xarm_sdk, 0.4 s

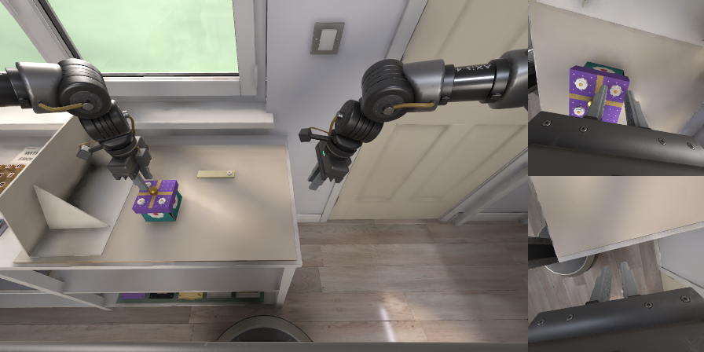R 501 -135 130, 0 28 -96, 100 -1 0, 18. L 518 342 112, 0 0 -100, 100 2 0, 30. Base. Head 0 50. Camera 128 1 603, 64 0 -77, 0 -100 0
right.set_servo_cartesian([500.5, -135.1, 130.5, -179.9, -16.1, 89.6])
right.set_gripper_position(136)
left.set_servo_cartesian([518.2, 342.2, 111.8, 180.0, -0.2, 91.4])
left.set_gripper_position(231)
base.move(0.0, 0.0, 0.0)
head.move(0.1, 50.1)

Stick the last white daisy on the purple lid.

right.set_servo_cartesian([500.3, -135.3, 130.6, -179.9, -16.1, 89.7])
left.set_servo_cartesian([530.6, 314.9, 183.7, 180.0, -0.2, 91.4])
head.move(0.0, 50.1)
